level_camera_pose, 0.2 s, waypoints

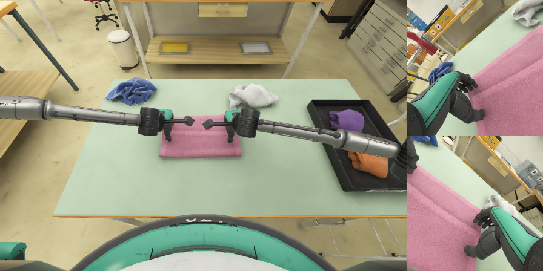R 97 543 368, 0 100 1, -3 -1 100, 59, tips 15 10 124, 21 83 125, 4 84 125, -13 84 122, -28 86 109. L -131 545 374, 0 100 0, 4 0 -100, 57, tips 15 -11 124, 21 -83 126, 4 -83 125, -13 -84 122, -28 -86 109. Base. Head 0 54. Camera 1372, 0 84 54, 100 0 0
R524636342500600501497499600059t500500500i500500500m500500500r500500500l500500500 L467636344500600500504500400057t500500500i500500500m500500500r500500500l500500500 B500500500 E500500

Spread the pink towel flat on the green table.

R524638342500600501497499600059r500499500 L467638344500600500504500400058
